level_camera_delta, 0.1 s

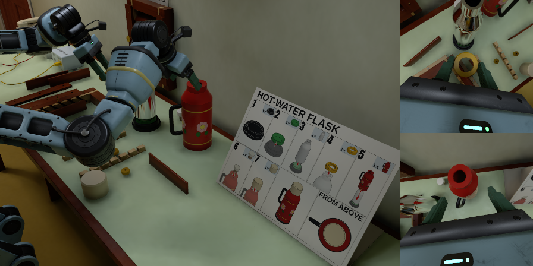R -46 482 1022, 38 81 44, 74 1 -67, 90. L -317 530 1189, 50 86 -4, -8 0 -100, 52. Base. Camera 740, 0 54 84, 100 0 0

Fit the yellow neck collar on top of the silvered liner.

R500500500 L544464495500493499497 B500500500
